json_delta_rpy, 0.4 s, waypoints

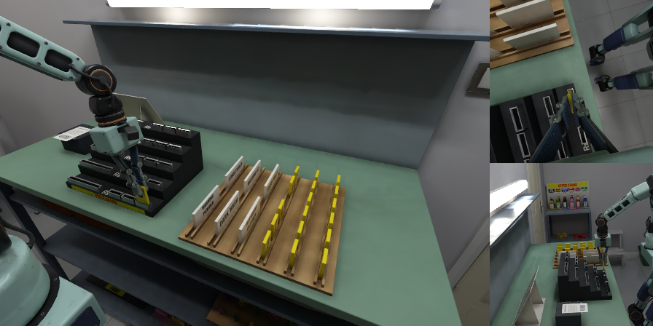R 377 77 91, -2 -17 -98, -100 1 1, 7. Base. Camera -7 -391 505, 78 32 -53, 39 -92 1

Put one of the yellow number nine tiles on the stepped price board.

{"arm": {"position": {"x": 0.1, "y": -0.1, "z": -11.2}, "rotation": {"roll": 0.1, "pitch": 0.0, "yaw": 0.0}, "grip": 0.00}, "base": {"forward": -0.1, "left": -0.2, "turn_left": 0.0}}
